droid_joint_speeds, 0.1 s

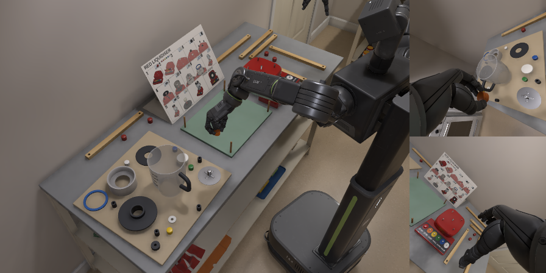R joints 145 52 -109 113 106 -72 41, 449 -154 1286, 0 0 -100, 94 35 0, 81, tips 13 -10 103, 18 89 104, 3 90 105, -11 90 102, -24 88 86. L joints 27 140 -34 134 85 -71 89, 276 501 1146, -19 8 -98, -37 -93 0, 15, tips 13 -26 104, 20 -54 105, 5 -54 105, -9 -36 47, -18 -35 43. Torso joints 763. Base. Camera -378 1042 2051, 54 -40 -74, -61 -79 -1

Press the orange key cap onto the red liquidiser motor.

[0.00, 0.00, 0.00, 0.00, 0.00, 0.00, 0.00, 0.00, 0.000, 0.000, 0.000, 0.000, 0.000, 0.000, 0.000, 0.000, 0.000, 0.000, 0.000, 0.000, 0.000, 0.000, 0.000, 0.23, -0.01, 0.12, 0.10, 0.05, 0.16, -0.60, 0.99, 0.000, 0.000, 0.000, 0.000, 0.000, 0.000, 0.000, 0.000, 0.000, 0.000, 0.000, 0.000, 0.000, 0.000, 0.000, 0.000, 0.000, 0.000, 0.00]
